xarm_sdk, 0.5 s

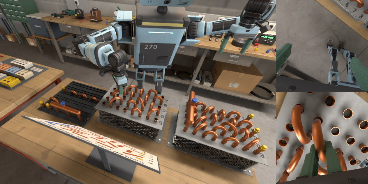R 478 -260 208, 0 1 -100, -92 -39 0, 14. L 409 332 440, 0 0 -100, 0 -100 0, 110. Base. Camera 1027 -200 705, -74 6 -67, 4 100 5
right.set_servo_cartesian([477.6, -260.4, 208.2, -179.7, 0.3, -66.9])
right.set_gripper_position(110)
left.set_servo_cartesian([409.3, 331.7, 440.0, -179.9, 0.1, 0.0])
left.set_gripper_position(850)
base.move(0.0, 0.0, 0.0)

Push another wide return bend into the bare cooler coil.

right.set_servo_cartesian([476.4, -260.7, 191.8, -179.8, 0.3, -66.9])
right.set_gripper_position(2)
left.set_servo_cartesian([409.3, 331.5, 439.9, -179.8, 0.1, 0.1])
base.move(-0.1, -0.2, 0.0)
